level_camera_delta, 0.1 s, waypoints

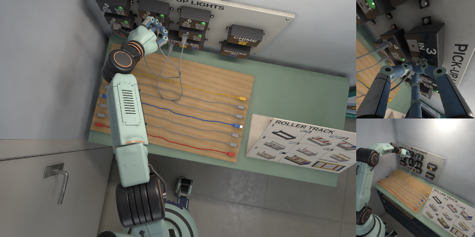R -50 834 370, 38 59 72, 74 -66 15, 6, tips 0 -14 147, 3 2 141, -13 8 145. Base. Camera 2015, 2 100 8, 100 -2 0

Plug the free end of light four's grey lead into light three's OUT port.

R500500504502499500494t499512494i500500500m512486491 B500499500
